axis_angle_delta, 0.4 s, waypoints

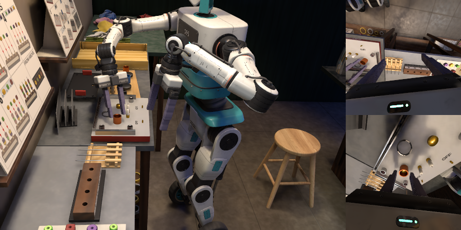R 473 77 81, -7 34 -94, -97 -22 -1, 46. L 397 350 212, 21 0 -98, 0 100 0, 128. Base. Camera 746 1279 806, -35 -79 -51, -93 37 7

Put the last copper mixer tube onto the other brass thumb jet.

right position: -1.6 -4.6 4.2; rotation: -0.46 0.09 -0.89 2.2
left position: 0.0 0.0 0.0
base: 0.0 0.0 0.0
